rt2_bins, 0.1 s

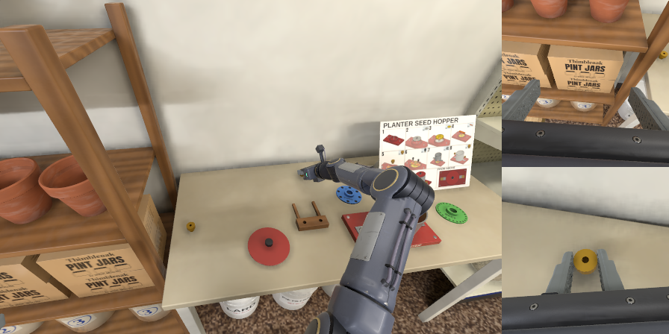R 651 -561 891, 78 2 -62, 3 -100 0, 28. L 330 341 1137, 80 -17 -57, -23 -97 -4, 110. Base. Camera 50 -36 1549, 70 -31 -64, -41 -91 0

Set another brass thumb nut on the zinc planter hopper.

0 127 128 134 128 128 128 255 128 128 128 128 128 128 0 128 128 128
